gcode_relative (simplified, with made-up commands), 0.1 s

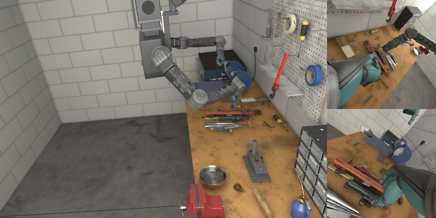R 533 -153 144, 2 -2 -100, 23 97 -1, 41, tips 15 19 124, 21 75 126, 4 75 125, -12 76 122. L 467 134 360, -79 -34 -51, -60 54 59, 0, tips 25 -84 87, 27 -143 97, 5 -40 64, -10 -37 59. Camera -38 -1742 1061, 3 88 -48, 99 -9 -11

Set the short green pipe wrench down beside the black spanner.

T1 G91 G1 X-5.0 Y-3.2 Z17.9 A0.0 B0.0 C0.0 S40.9
